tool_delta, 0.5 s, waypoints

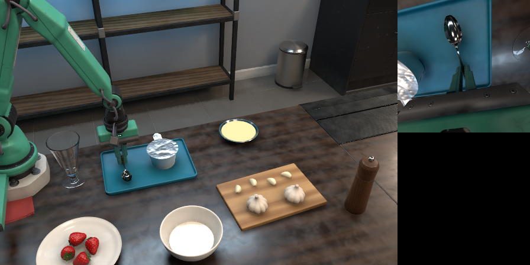R -238 778 898, 0 100 0, -95 0 -32, 7. Camera 803, 0 60 80, 100 1 0

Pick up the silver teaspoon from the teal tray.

R516436428500500467493
